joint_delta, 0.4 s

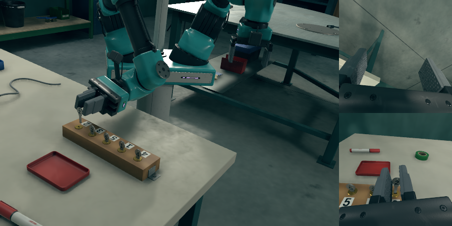R joints -5 54 94 48 -82 127, 741 -315 938, 69 -72 -1, -70 -67 26, 17. L joints -18 26 114 -26 49 21, 551 169 1007, 0 0 -100, 27 96 0, 94. Camera 1447 -294 1289, -86 23 -45, 20 97 12

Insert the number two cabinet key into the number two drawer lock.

R501507496495487503492
